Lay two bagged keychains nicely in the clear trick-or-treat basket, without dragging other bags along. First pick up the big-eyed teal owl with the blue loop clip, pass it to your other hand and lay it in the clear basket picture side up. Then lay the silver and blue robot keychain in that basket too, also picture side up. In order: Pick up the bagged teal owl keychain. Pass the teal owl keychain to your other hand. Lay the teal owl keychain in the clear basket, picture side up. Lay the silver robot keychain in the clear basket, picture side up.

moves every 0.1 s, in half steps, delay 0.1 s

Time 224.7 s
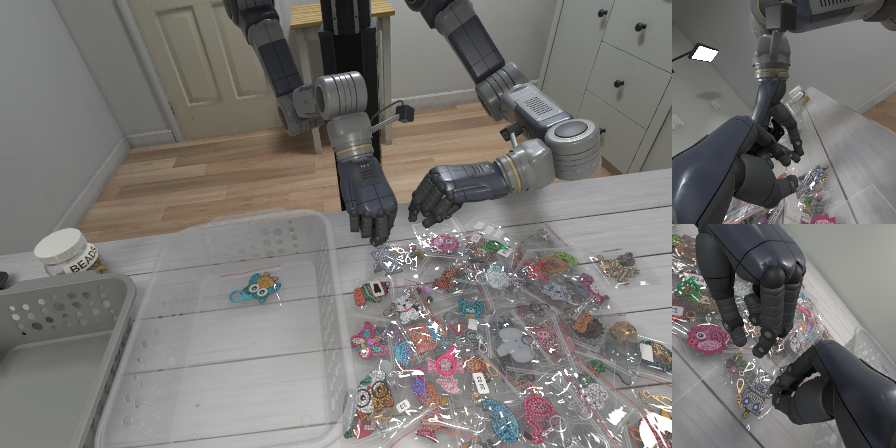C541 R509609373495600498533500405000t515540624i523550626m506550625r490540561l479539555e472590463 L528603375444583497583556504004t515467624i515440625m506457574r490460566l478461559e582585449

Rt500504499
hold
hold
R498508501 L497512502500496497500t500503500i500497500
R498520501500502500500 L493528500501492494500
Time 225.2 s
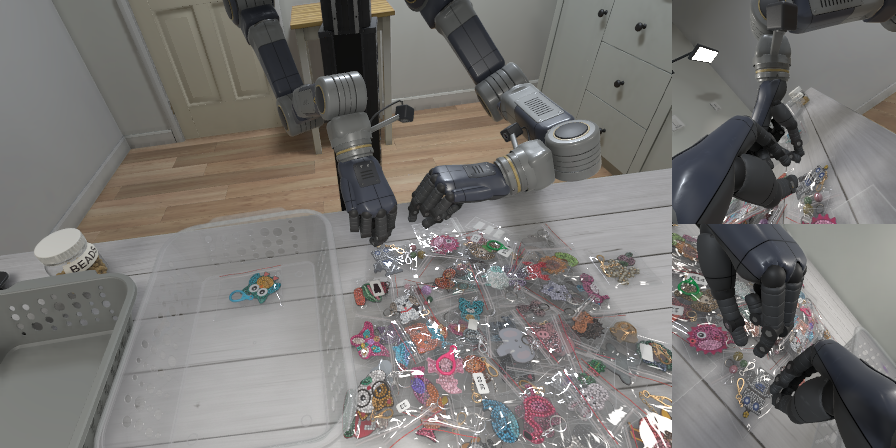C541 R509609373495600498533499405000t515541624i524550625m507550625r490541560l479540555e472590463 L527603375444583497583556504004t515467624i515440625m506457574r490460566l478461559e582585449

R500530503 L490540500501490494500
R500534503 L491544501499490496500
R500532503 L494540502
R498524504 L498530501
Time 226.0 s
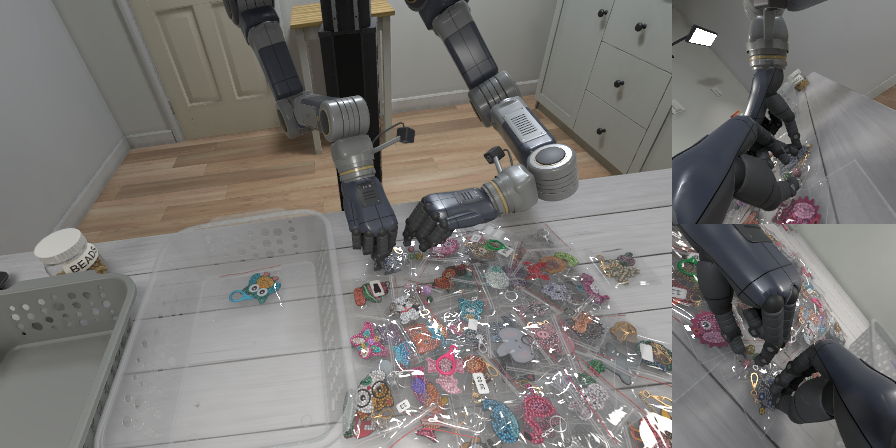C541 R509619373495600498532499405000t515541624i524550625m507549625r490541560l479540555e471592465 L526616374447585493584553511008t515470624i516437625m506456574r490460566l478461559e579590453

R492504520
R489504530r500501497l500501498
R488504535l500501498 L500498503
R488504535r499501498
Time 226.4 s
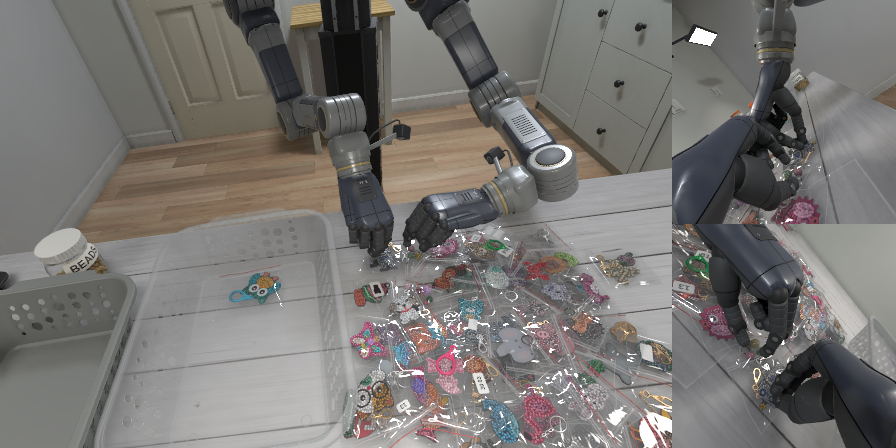C541 R508619377495600497532499405000t515542624i523550625m506548625r490542558l479541553e470595468 L526617374447585493584553511008t515469624i516437625m506456574r490460566l478461559e579590453

R491504529i499494498
R492504520l500500499
hold
Lt501500501
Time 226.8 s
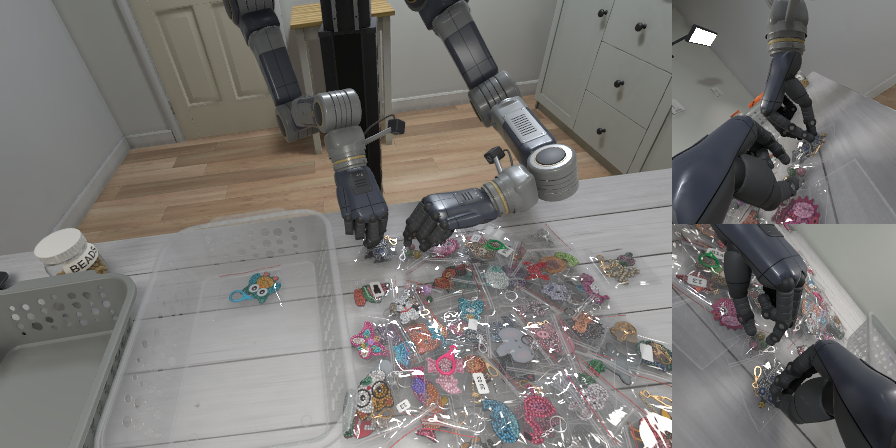C541 R506619382495600497532499405000t516542624i524549625m506548625r490543556l478542551e469599472 L526617374447585493584553511008t515470624i516437625m506456574r490460566l478461559e579590453

hold
hold
Lt500501500
hold
hold
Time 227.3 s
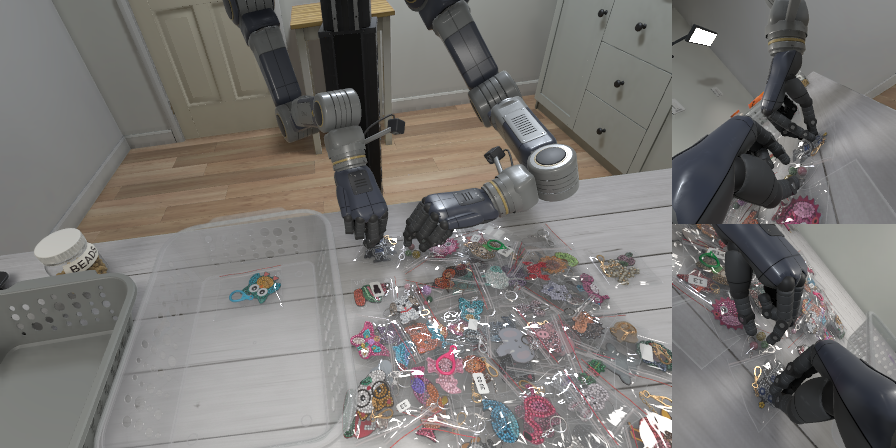C541 R506619382495600497532499405000t516542624i524549625m506548625r490543556l478542551e469599472 L526617374447585493584553511008t516469625i516437625m506456574r490460566l478461559e579590453

hold
hold
Lt499501499
hold
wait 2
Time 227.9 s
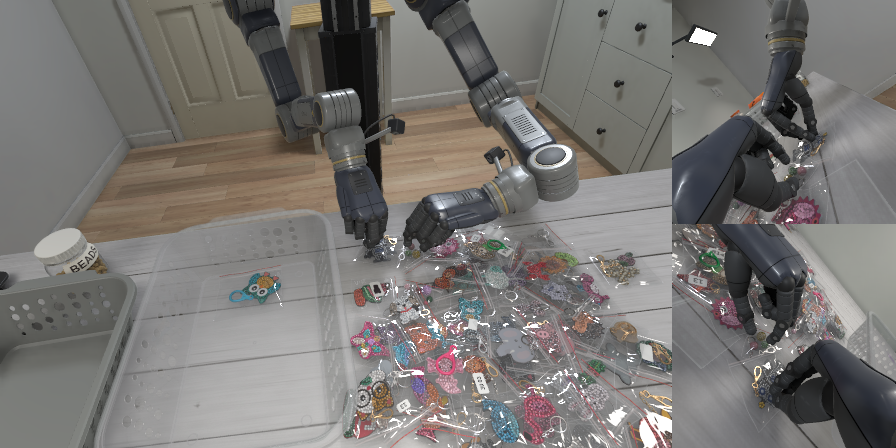C541 R506619382495600497532499405000t516542624i524549625m506548625r490543556l478542551e469599472 L526617374447585493584553511009t515470624i516437625m506456574r490460566l478461559e579590453

Lt500500501
hold
Lt500499500
hold
hold
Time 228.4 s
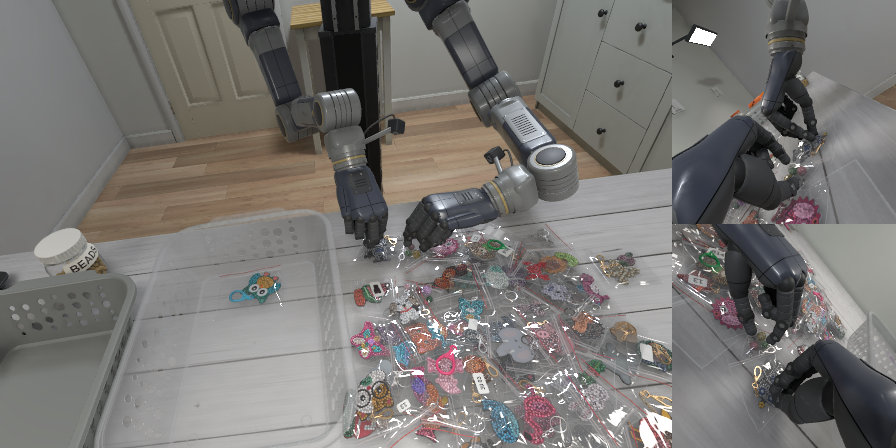C541 R506619382495600497532499405000t516542624i524549625m506548625r490543556l478542551e469599472 L526617374447585493584553511008t515470624i516437625m506456574r490460566l478461559e579590453

hold
hold
hold
hold
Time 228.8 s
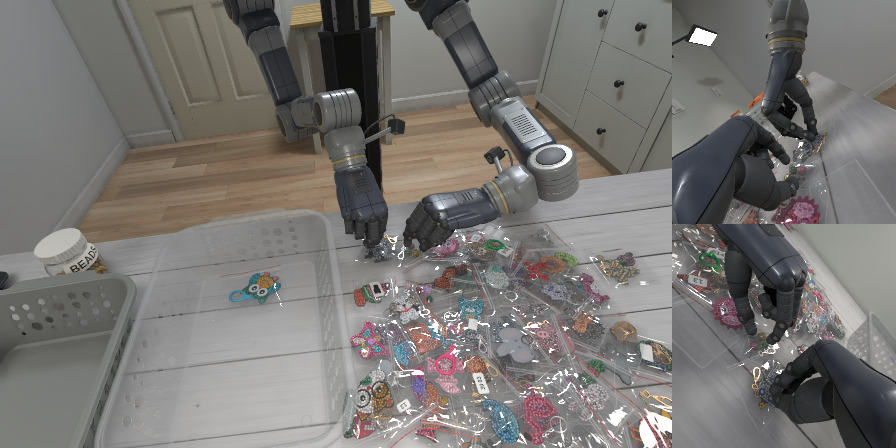C541 R506619382495600498532499405000t515542624i524549625m506548625r490543556l478542551e469599472 L526617374447585493584553511008t515469624i516437625m506456574r490460566l478461559e579590453

hold
hold
hold
hold
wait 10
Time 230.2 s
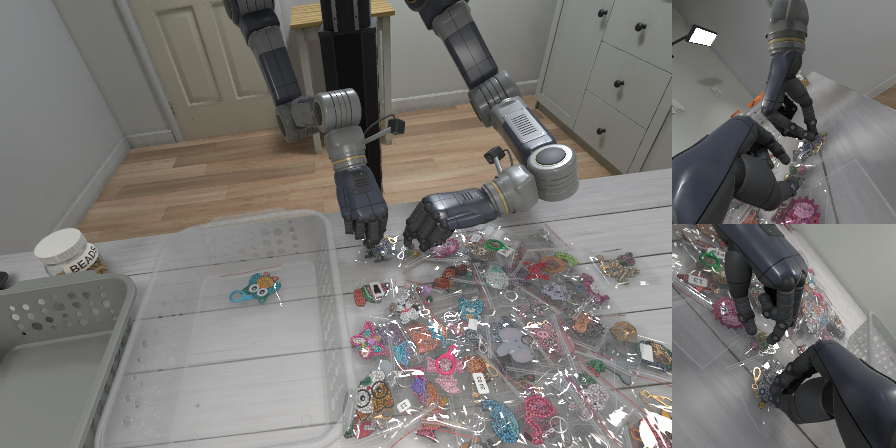C541 R506619382495600498532499405000t516542624i524549625m506548625r490543556l478542551e469599472 L526617374447585493584553511008t515469624i516437625m506456574r490460566l478461559e579590453

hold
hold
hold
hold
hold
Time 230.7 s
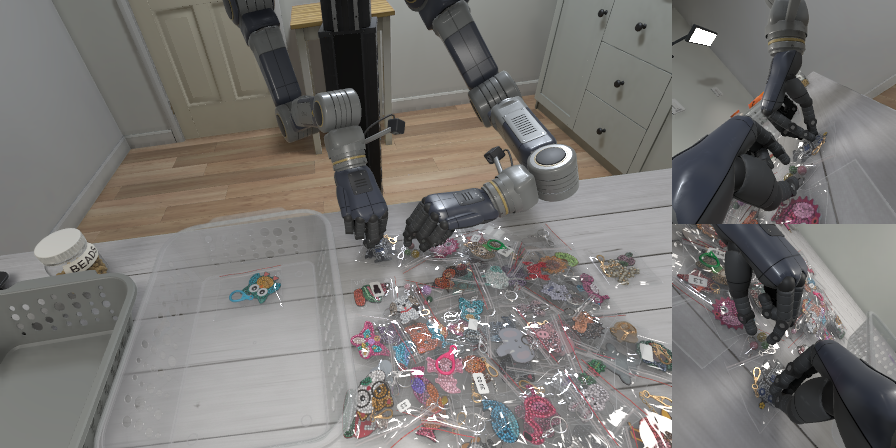C541 R506619382495600498532499405000t516542624i524549625m506548625r490543556l478542551e469599472 L526617374447585493584553511008t515469624i516437625m506456574r490460566l478461559e579590453

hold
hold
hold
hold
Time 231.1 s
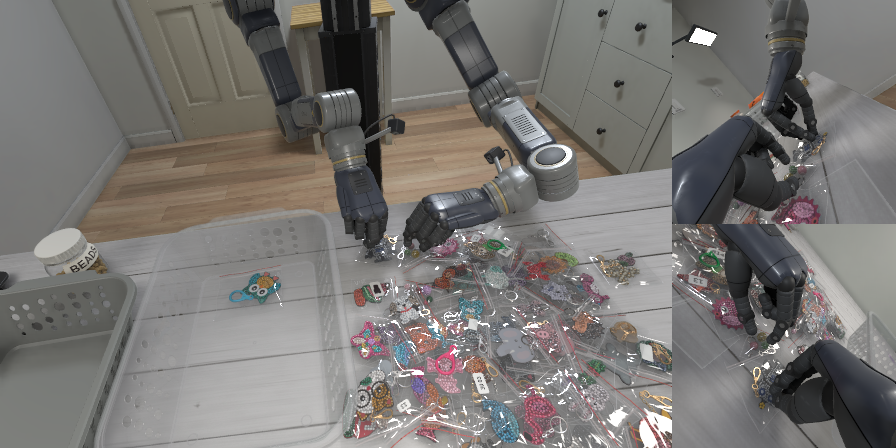C541 R506619382495600498532499405000t516542624i524549625m506548625r490543556l478542551e469599472 L526617374447585493584553511008t515469624i516437625m506456574r490460566l478461559e579590453

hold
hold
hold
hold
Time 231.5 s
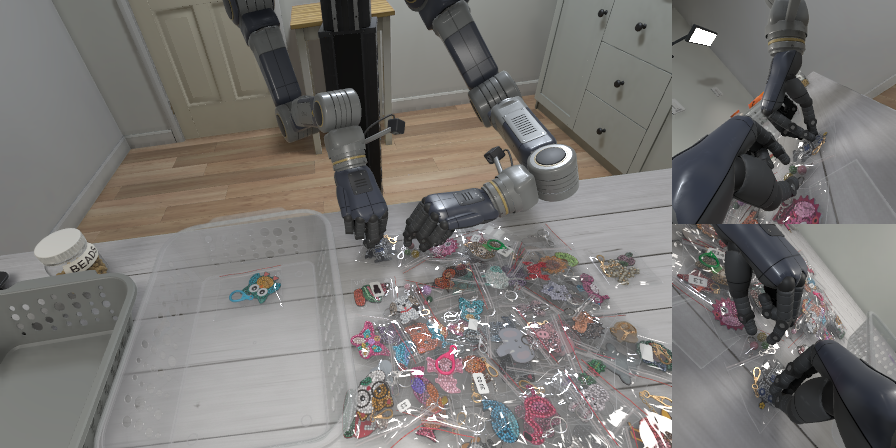C541 R506619382495600498532499405000t516542624i524549625m506548625r490543556l478542551e469599472 L526617374447585493584553511008t515469624i516437625m506456574r490460566l478461559e579590453

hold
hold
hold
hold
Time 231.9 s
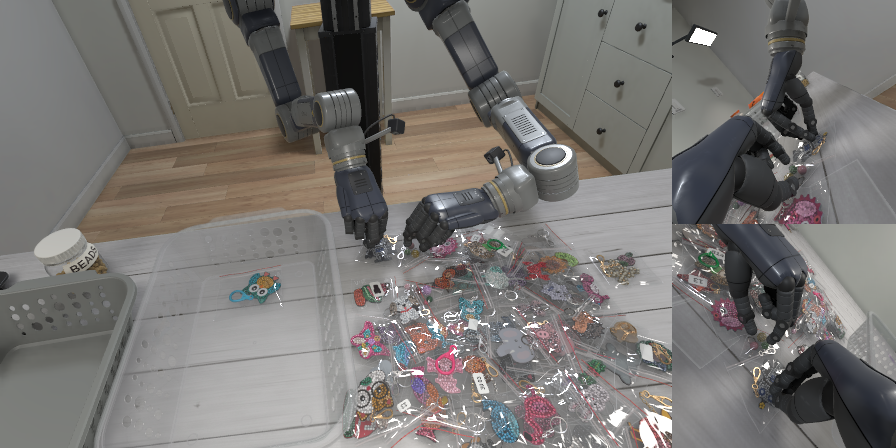C541 R506619382495600498532499405000t516542624i524549625m506548625r490543556l478542551e469599472 L526617374447585493584553511008t515469624i516437625m506456574r490460566l478461559e579590453

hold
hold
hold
R496504505 L498500501
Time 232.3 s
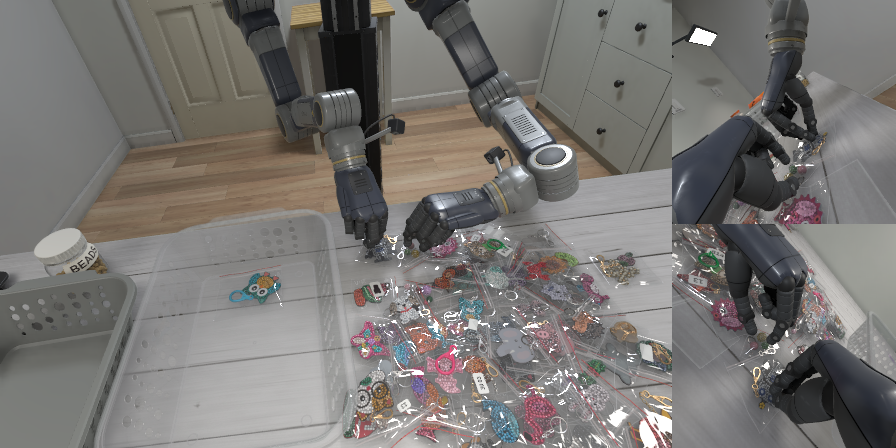C541 R506619382495600498532499405000t516542624i524549625m506548625r490543556l478542551e469599472 L526617374447585493584553511008t515469624i516437625m506456574r490460566l478461559e579590453

R496504508 L498502501
R492504510501500502500
R487504516501500504500 Lt500501501
R482502523497500507500
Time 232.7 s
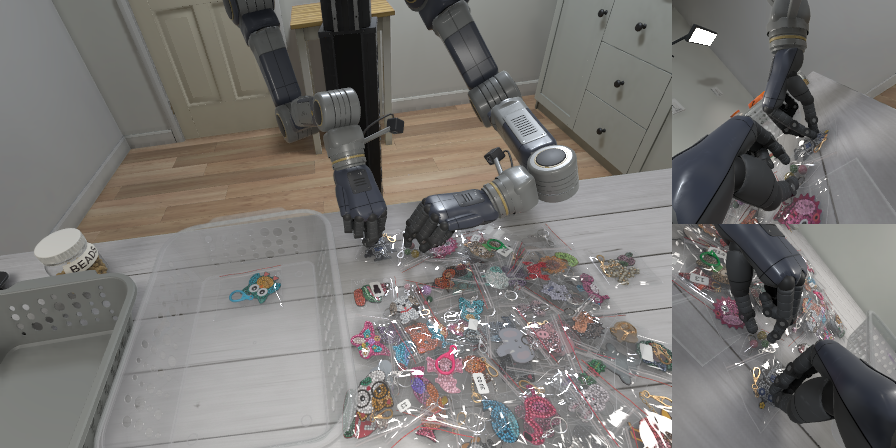C541 R505619383495600498532499405000t516543624i524549625m506548625r490543556l478542551e468599472 L526617374447585493584553511007t515469624i516437625m506456574r490460566l478461559e579590453

R478504525497500507500
R478504525500500507500
R481504525500500507500
R486504525e498510518
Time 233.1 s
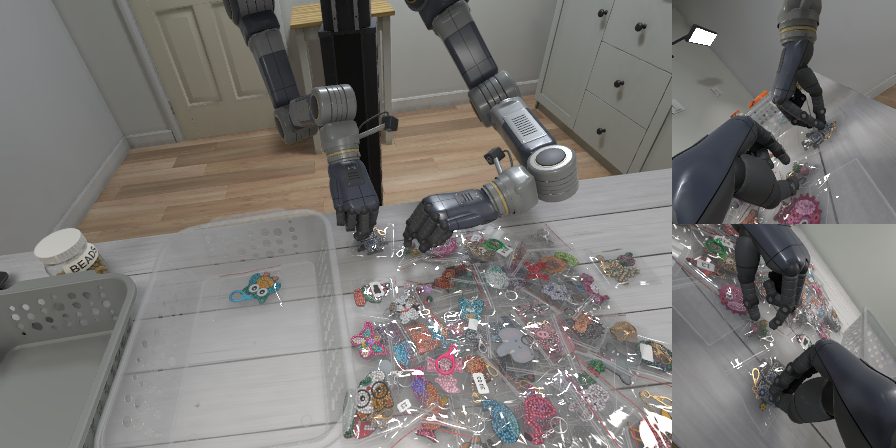C541 R502619387490599496532499405000t515543623i524549625m506548625r490543556l478542551e466602476 L526617374447585493584553511008t515469625i516437625m506456574r490460566l478461559e579590453

R489504520
R493504515 Lt500502500
hold
R496504505
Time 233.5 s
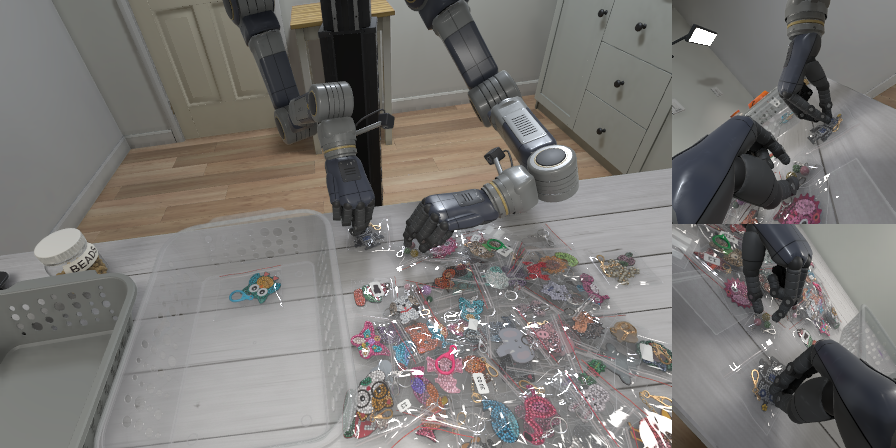C541 R500619391489599495532499405000t515543623i524549625m506548625r490543556l478542551e466604479 L526617374447585493584553511008t515469625i516437625m506456574r490460566l478461559e579590453

hold
hold
hold
Lt500501500
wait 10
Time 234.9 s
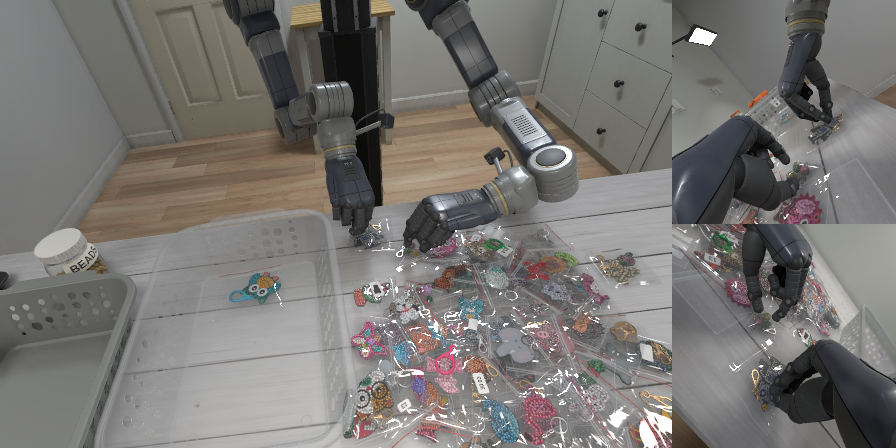C541 R500619391489599495532499405000t515543623i524549625m506548625r490543556l478542551e466604479 L526617374447585493584553511008t515470624i516437625m506456574r490460566l478461559e579590453

hold
hold
hold
Lt501501500
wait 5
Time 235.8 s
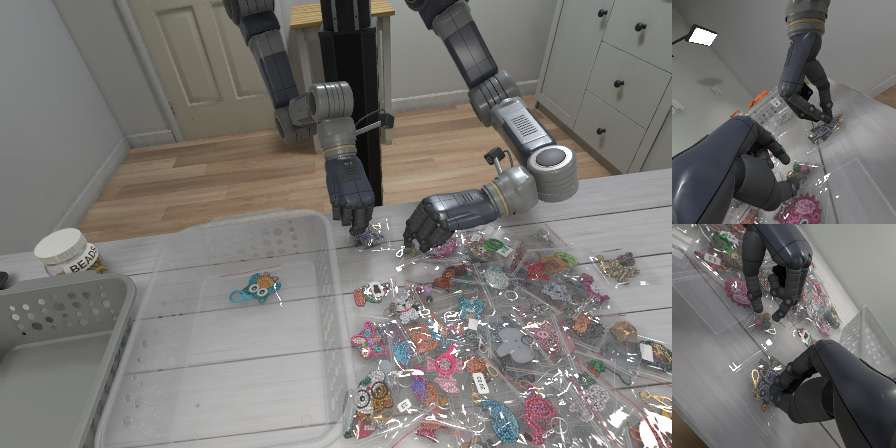C541 R500619391489599495532499405000t515543623i524549625m506548625r490543556l478542551e466604479 L526617374447585493584553511008t515470624i516437625m506456574r490460566l478461559e579590453

Lt500501500
hold
hold
hold
Lt500500501
Lt499500501
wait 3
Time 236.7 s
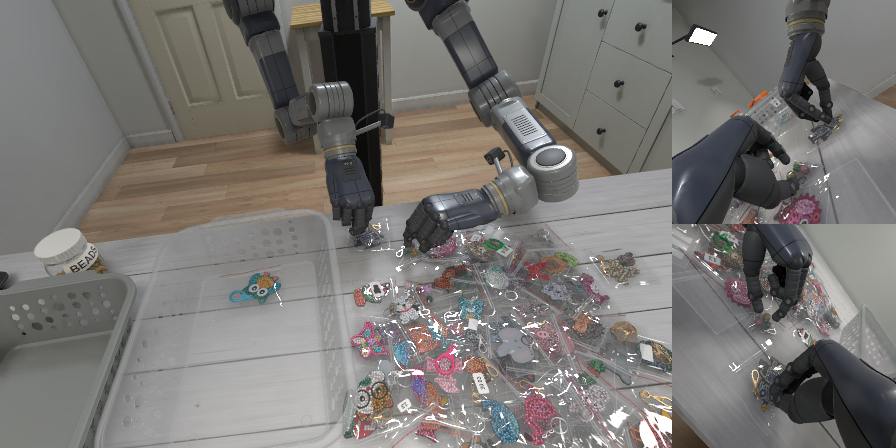C541 R500619391489599495532499405000t515543623i524549625m506548625r490543556l478542551e466604479 L526617374447585493584553511008t515470625i516437625m506456574r490460566l478461559e579590453

hold
Lt500501500
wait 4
Lt500501499
hold
hold
hold
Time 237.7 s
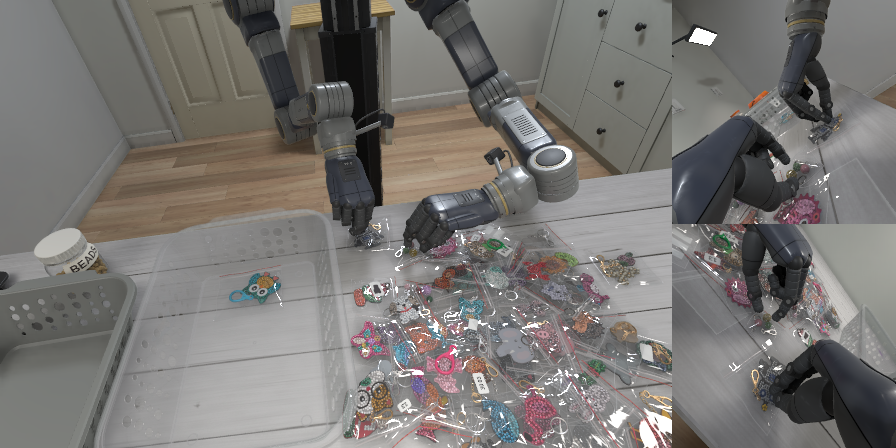C541 R500619391489599495532499405000t515543623i524549625m506548625r490543556l478542551e466604479 L526617374447585493584553511008t515470624i516437625m506456574r490460566l478461559e579590453

hold
Lt500500501
R496504505
R495504511
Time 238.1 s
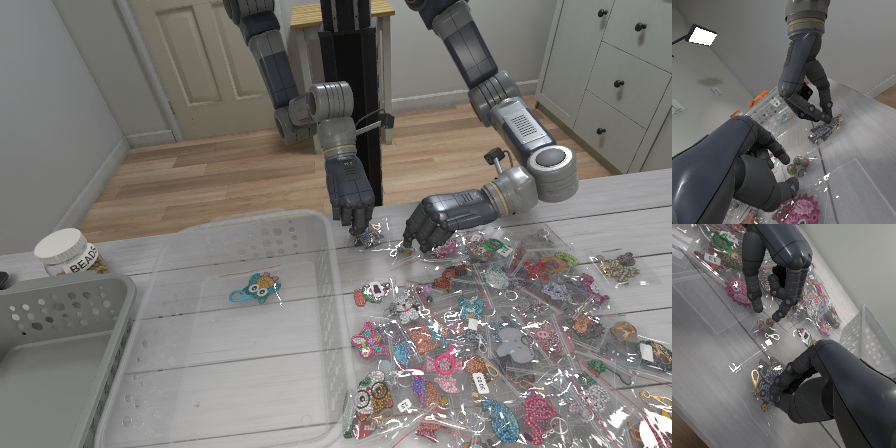C541 R500619391489599495532499405000t515543623i524549625m506548625r490543556l478542551e466604479 L526617374447585493584553511009t515470624i516437625m506456574r490460566l478461559e579590453

R494504519
R492504530
R488504542
R488504550 L498494504
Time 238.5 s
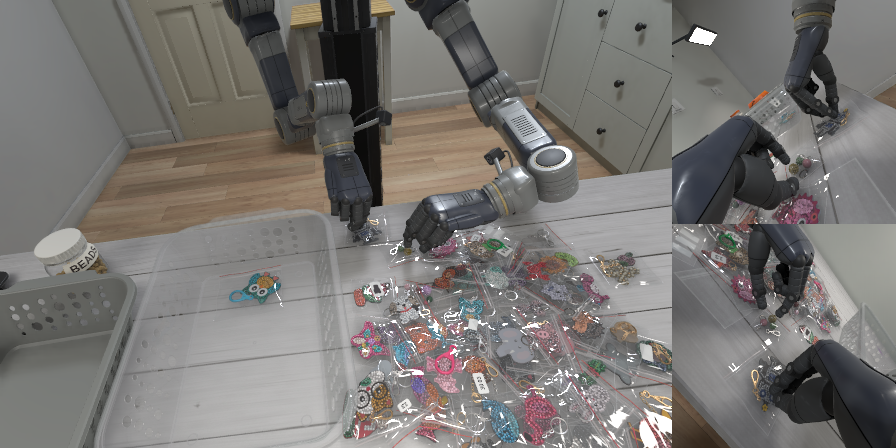C541 R499619395489599495532499405000t515543623i524549625m506548625r490543556l478542551e465605481 L526617374447585493584553511008t515470625i516437625m506456574r490460566l478461559e579590453

R488504552 L498490504
R488504550 L498478501
R489504544 L498466501
R493504532 L500468503
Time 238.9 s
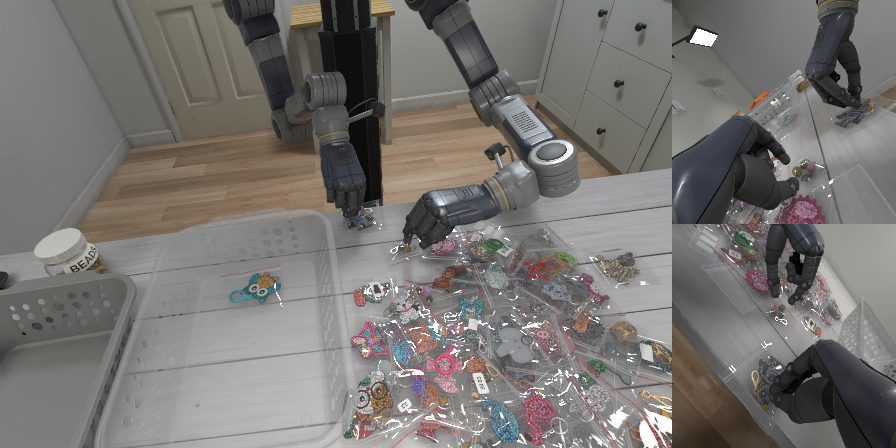C541 R497619405489599495532499405000t515543623i524549625m506548625r490543556l478542551e462609489 L526614374447585493584553511008t515470625i516437625m506456574r490460566l478461559e580590453

R494504519 L500476503
L498486501
hold
hold
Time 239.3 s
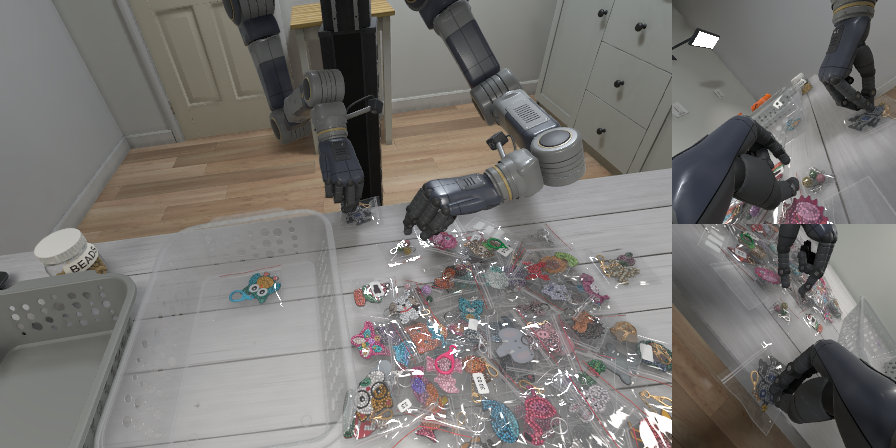C541 R496619408489599495532499405000t515543623i524549625m506548625r490543556l478542551e460610491 L526610374447585493584553511008t515470625i516437625m506456574r490460566l478461559e580589452

hold
hold
hold
hold
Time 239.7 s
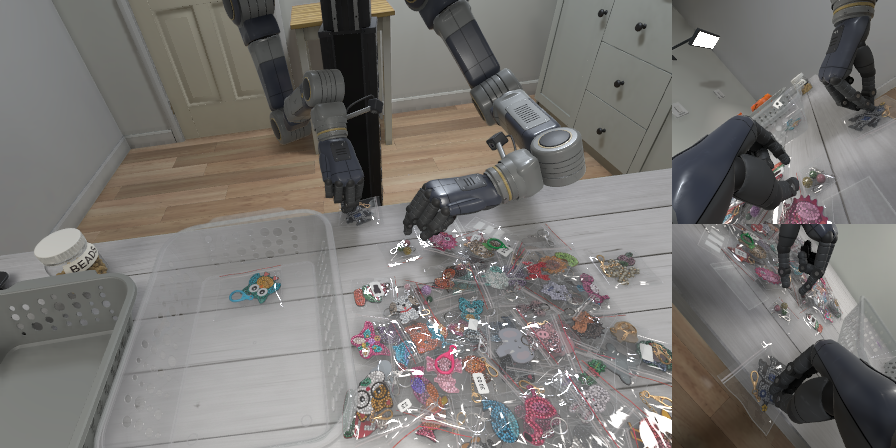C541 R496619408489599495532499405000t515543623i524549625m506548625r490543556l478542551e460610491 L526610374447585493584553511008t515470625i516437625m506456574r490460566l478461559e580589452

hold
hold
hold
hold
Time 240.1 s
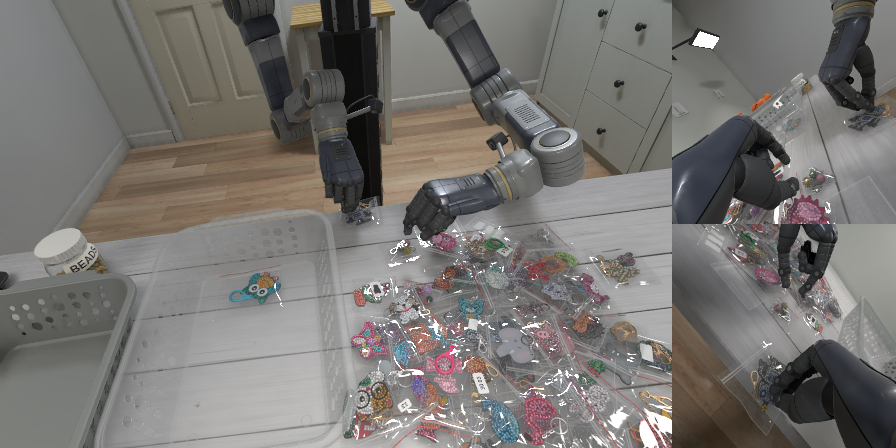C541 R496619408489599495532499405000t515543623i524549625m506548625r490543556l478542551e460610491 L526610374447585493584553511008t515470625i516437625m506456574r490460566l478461559e580589452

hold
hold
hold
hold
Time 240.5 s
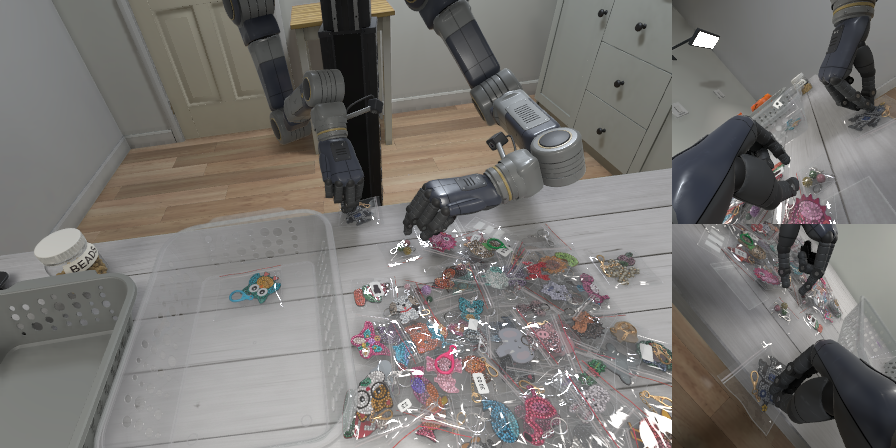C541 R496619408489599495532499405000t515543623i524549625m506548625r490543556l478542551e460610491 L526610374447585493584553511008t515470625i516437625m506456574r490460566l478461559e580589452

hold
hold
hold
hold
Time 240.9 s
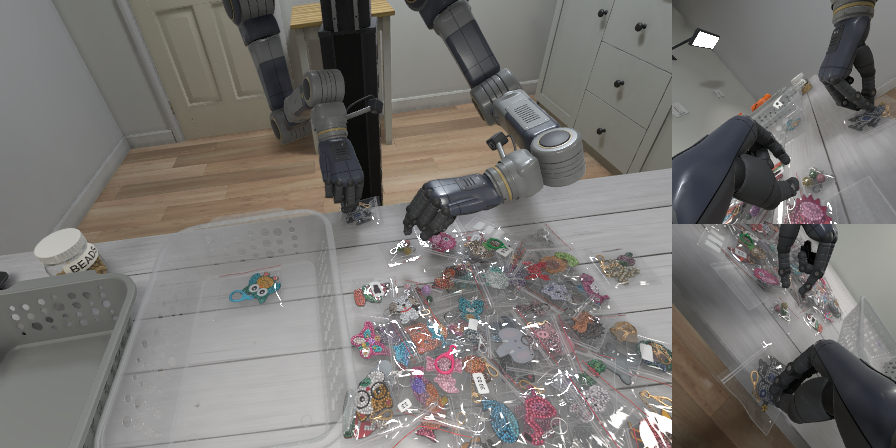C541 R496619408489599496532499405000t515543623i524549625m506548625r490543556l478542551e460610491 L526610374447585493584553511008t515470625i516437625m506456574r490460566l478461559e580589452

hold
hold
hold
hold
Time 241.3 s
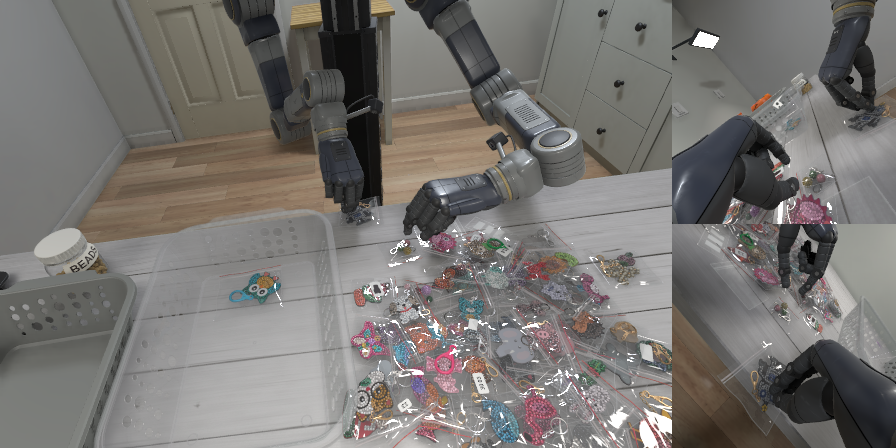C541 R496619408489599496532499405000t515543623i524549625m506548625r490543556l478542551e460610491 L526610374447585493584553511008t515470625i516437625m506456574r490460566l478461559e580589452

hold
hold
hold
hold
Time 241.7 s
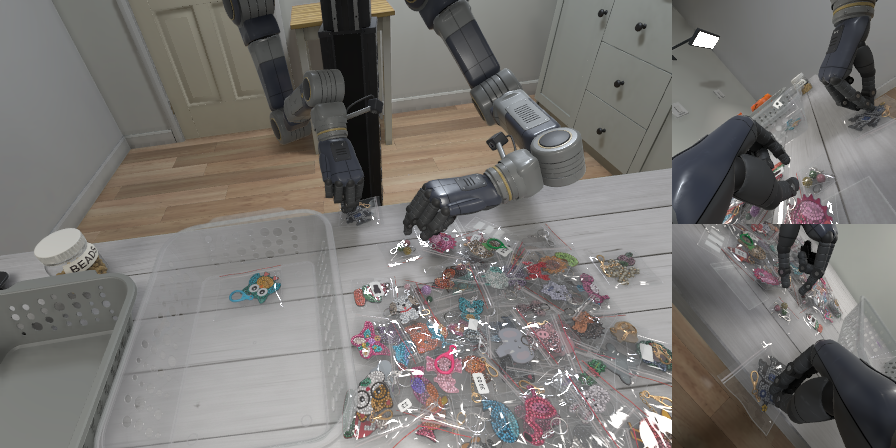C541 R496619408489599496532499405000t515543623i524549625m506548625r490543556l478542551e460610491 L526610374447585493584553511008t515470625i516437625m506456574r490460566l478461559e580589452

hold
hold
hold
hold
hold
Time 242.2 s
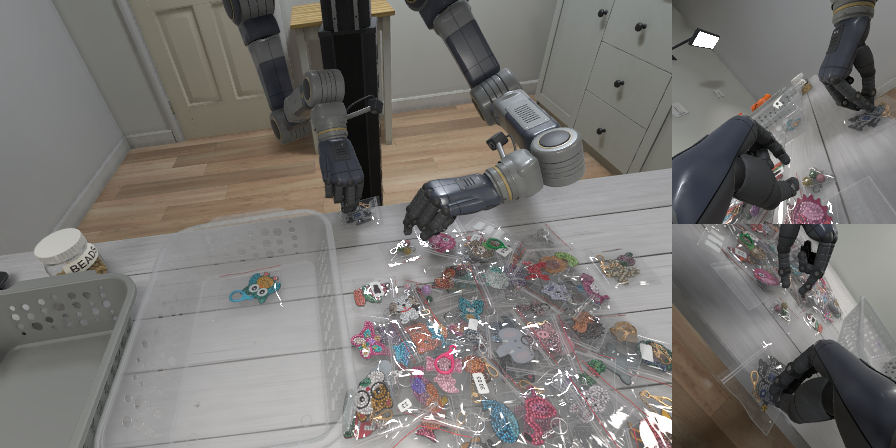C541 R496619408489599496532499405000t515543623i524549625m506548625r490543556l478542551e460610491 L526610374447585493584553511008t515470625i516437625m506456574r490460566l478461559e580589452

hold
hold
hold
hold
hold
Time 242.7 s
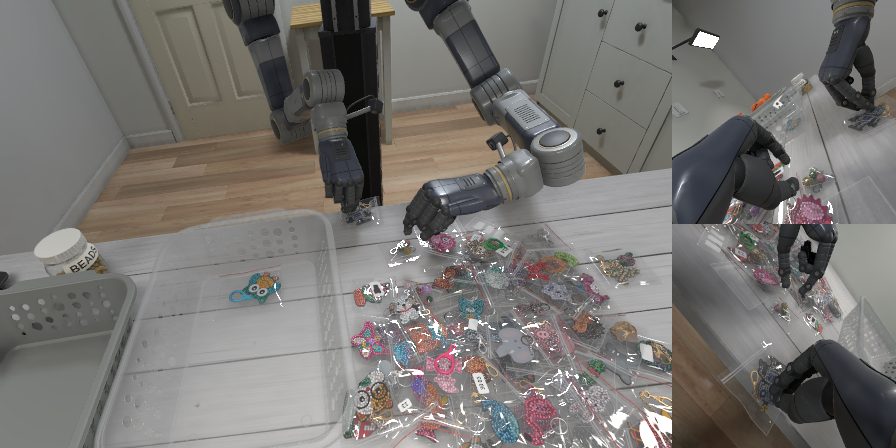C541 R496619408489599496532499405000t515543623i524549625m506548625r490543556l478542551e460610491 L526610374447585493584553511008t515470625i516437625m506456574r490460566l478461559e580589452

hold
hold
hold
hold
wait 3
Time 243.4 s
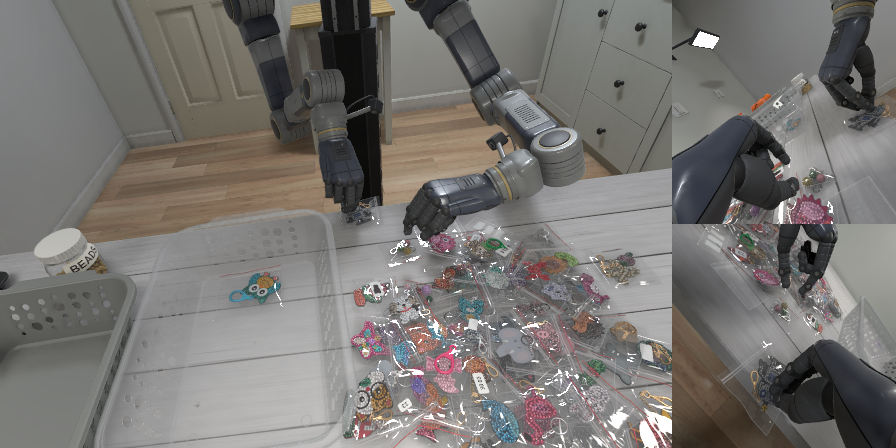C541 R496619408489599496532499405000t515543623i524549625m506548625r490543556l478542551e460610491 L526610374447585493584553511008t515470625i516437625m506456574r490460566l478461559e580589452

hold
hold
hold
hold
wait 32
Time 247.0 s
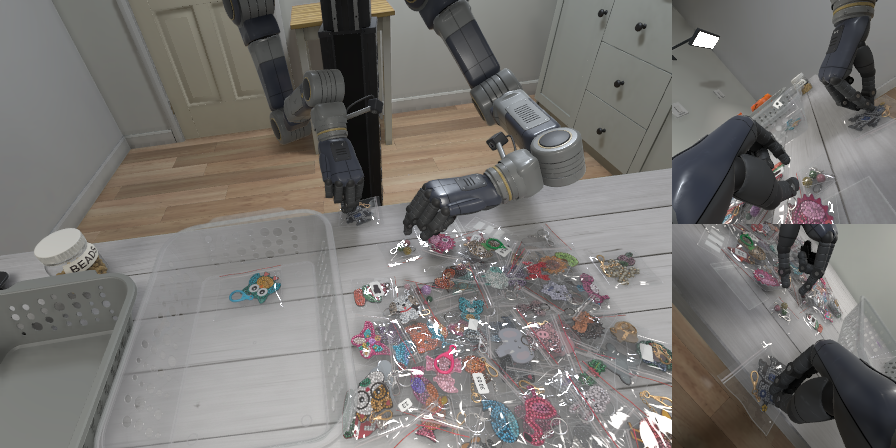C541 R496619408489599496532499405000t515543623i524549625m506548625r490543556l478542551e460610491 L526610374447585493584553511008t515470625i516437625m506456574r490460566l478461559e580589452

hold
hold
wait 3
R498498504 L497498502500500497500t500502500i499498500
R497492507500500500500t501508497i498496498 L495498503500500493500t500510500i499489500
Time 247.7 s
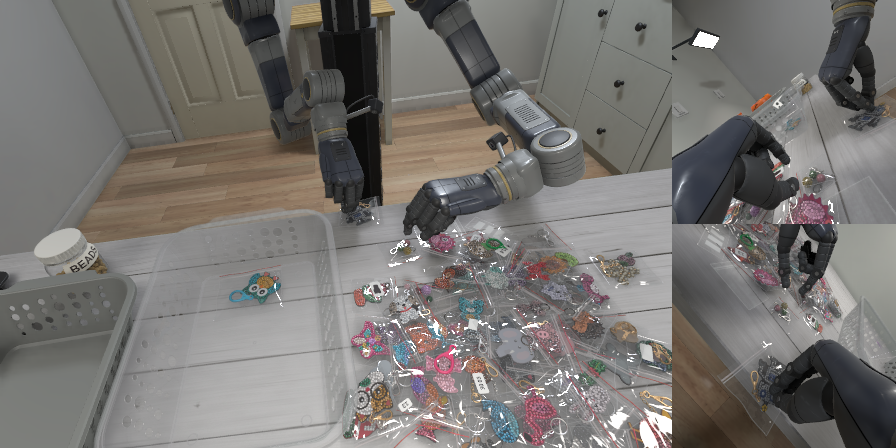C541 R496619408489599496532499405000t515543623i524549625m506548625r490543556l478542551e460610491 L526610374448585493584553511009t515470625i516437625m506456574r490460566l478461559e580589452

R499486508496502498500t500501499i500502500m500503500r500499501l500499501 L494498502501500487500t500517500i499482500e509486491
R501484509492502496500t500487501i501514501m500516501r500499504l501499503 L491496501503500483500i500485500
R503488515484504492500t500478501i501521501m501524502r500499506l501498507 L490496500502500479500
R504490519478506489500t500479501i500519500m500521500r500499504l501499504 L488496501503500476500
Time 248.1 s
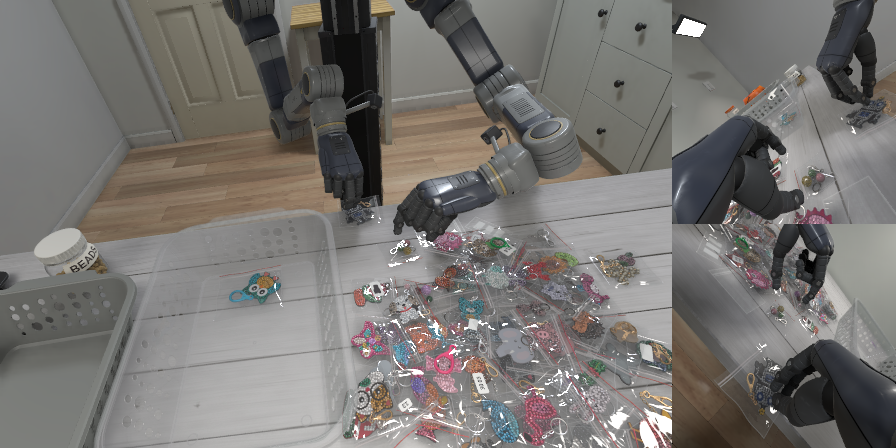C541 R497616409491599491530495405006t515537624i525557626m506558625r490542559l478541553e460610492 L525610374457590494589543512033t515486625i515420626m506456574r490460566l478461559e582587451

R504492524474508487500i499513499 L487496502503500476500
R506492525472508485500i499506499r500500502l500500502 L486498500503500473500
R506494525472506485500m500501500r500500502 L486496500503500473500
R506494523472508485500r500500502 L488496501502500474500
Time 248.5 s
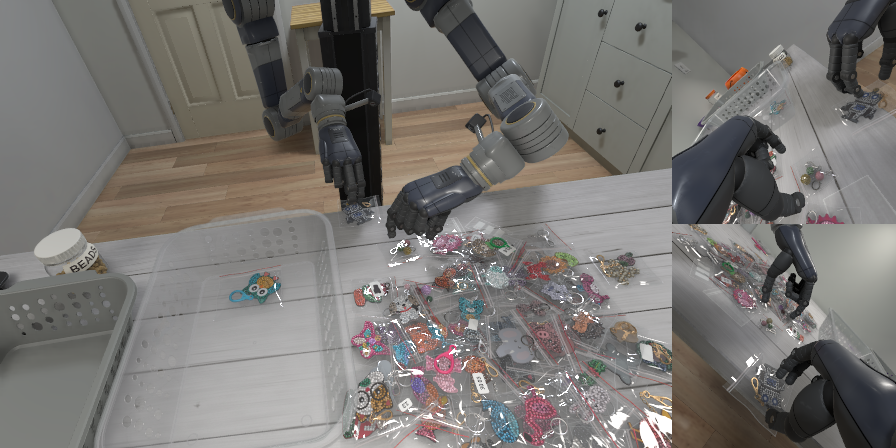C541 R499615413500596472523473407039t515520624i524574625m506574625r490541563l478540557e453613504 L523610374475597497596525512035t515488625i515419625m506456574r490460566l478461559e582583448

R506498523472508485500r500500502l500500501 L488498501503500476500
R505506521472506488500 L488498501503500476500
R503522515474504491500r500499501l501500501 L490498500502500479500
R500536507475502493500r500499501 L491498501501500484500
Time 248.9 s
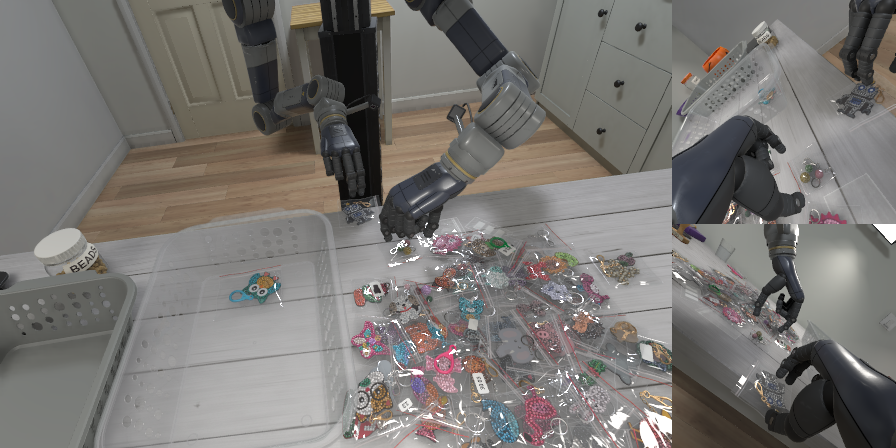C541 R500615417507588452515452414039t515520624i524575625m506574625r490541565l478539559e444614516 L522609374493600499599507513035t515488625i515419625m506456574r490460566l478461559e581578443

R500540503477500494500 L494500502500500490500
R500534497482498495500 L497498502501500494500
R501520484490500497500
R500506473
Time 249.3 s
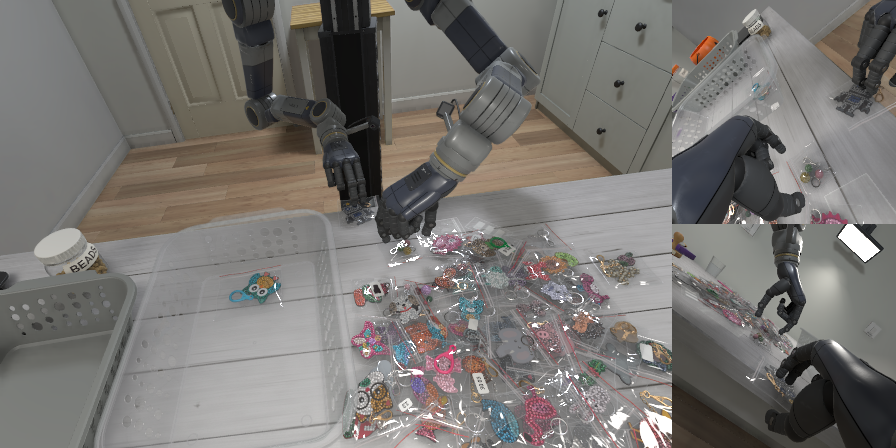C541 R501622416511579440513439422039t515520624i524575625m506574625r490540566l479539559e437613523 L521609374500600500599500513035t515488625i515419625m506456574r490460566l478461559e579575441

R501500470498500501500
R500498473
R500498486
hold
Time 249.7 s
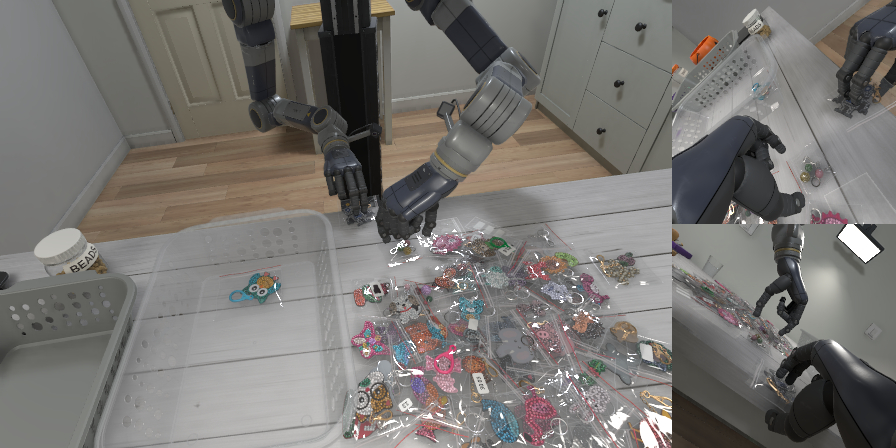C541 R501623409510579439513438423039t515520624i524575625m506574625r490540566l479539559e440614520 L521609373500600500599500513035t515488625i515419625m506456574r490460566l478461559e579575441

hold
Rt500504500i500497500m500496500
Rt500505500i500496500
R498498501i500496500m500495500
Rt499504500i500496500m500495500
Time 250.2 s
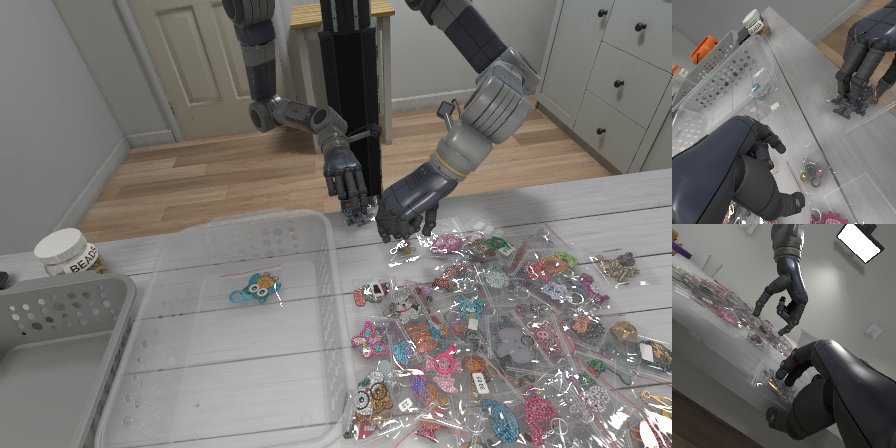C541 R501623409510579439513438423032t516523624i524571625m506571625r490540566l479539559e441614520 L521609374500600500599500513035t515488625i515419625m506456574r490460566l478461559e579575441

Rt499504500i500496500m500495500
Rt500504500i500496500m500495500
Rt500504500i500496500m500495500
Rt500504500i500496500m500494500
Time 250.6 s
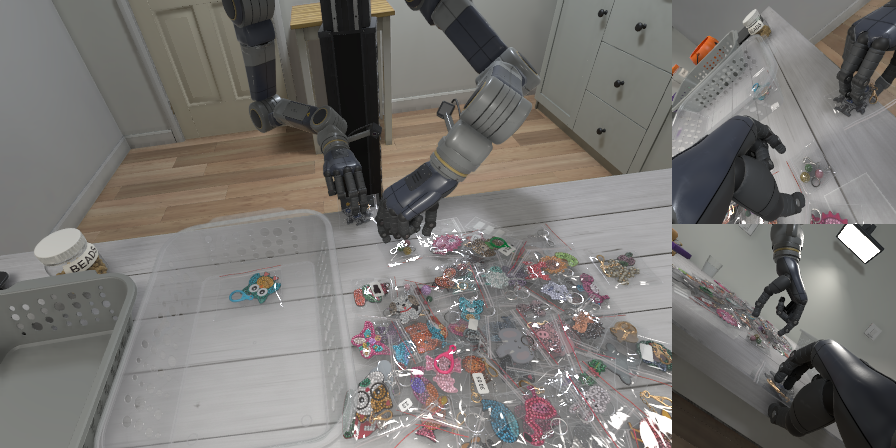C541 R501622409510578439513438423024t515528624i524567625m506567626r490540566l479539559e441614520 L521609374500600500599500513035t515488625i515419625m506456574r490460566l478461559e579575441

Rt500499500i500495500m500494499
Rt500499500i500495500m500498499
Ri500495500m500498499
Ri500494500
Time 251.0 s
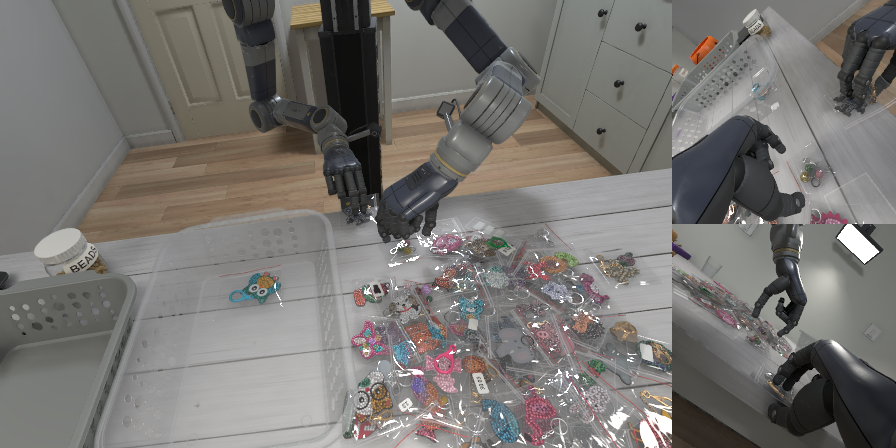C541 R501622409510578439513438423022t515527625i524563626m507565626r490540566l479539559e441614520 L521609374500600500599500513035t515488625i515419625m506456574r490460566l478461559e579575441

Ri499493499
Rt500504499i499496499m500497499
Rt501509498i499495498m500495498r500500499l500500499
Rt501511498i499494498m499495498r500500497l500500497
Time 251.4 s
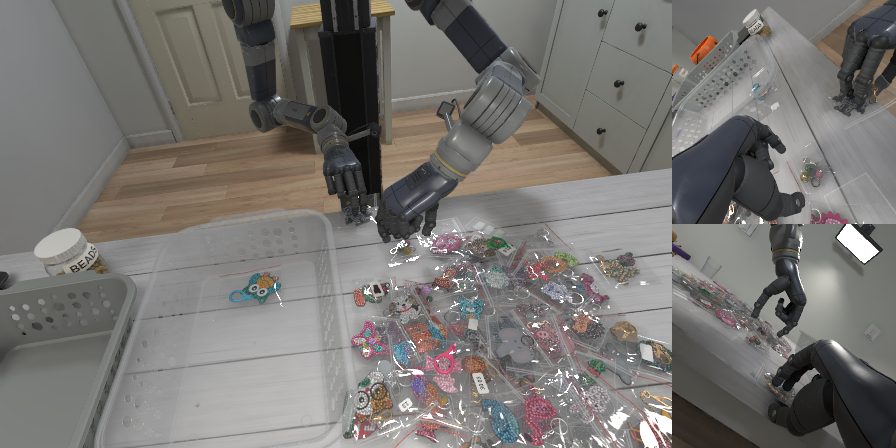C541 R501622409511578439513438423019t515528624i524562626m507564626r490540566l479539559e441614519 L521609374500600500599500513035t515488625i515419625m506456574r490460566l478461559e579575441

R500504503t501508498
R500500503r500500497l500500498
R500498503r500500497l500500498
R498494504r500501498l500501498
